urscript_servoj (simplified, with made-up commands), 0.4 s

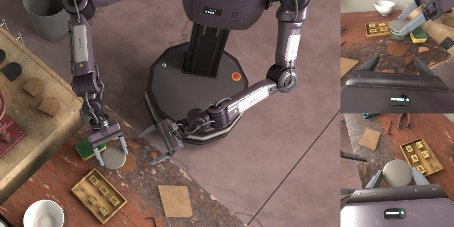R joints 55 64 -63 86 -42 2 -113, 635 -297 844, 56 41 -72, 59 -81 0, 82. L joints 39 10 -59 77 -25 -21 -140, 575 -183 810, 46 -74 -49, -85 -53 0, 99. Torso joints 662. Camera 1192 -141 2556, -40 1 -92, -14 99 7
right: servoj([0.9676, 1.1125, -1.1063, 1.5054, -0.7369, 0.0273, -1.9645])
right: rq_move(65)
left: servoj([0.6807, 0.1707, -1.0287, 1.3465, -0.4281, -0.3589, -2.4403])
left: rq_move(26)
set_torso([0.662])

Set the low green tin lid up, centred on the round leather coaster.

right: servoj([0.9657, 1.1100, -1.1083, 1.5153, -0.7379, 0.0282, -1.9682])
right: rq_move(87)
left: servoj([0.6887, 0.1482, -1.0345, 1.3099, -0.4174, -0.3476, -2.4453])
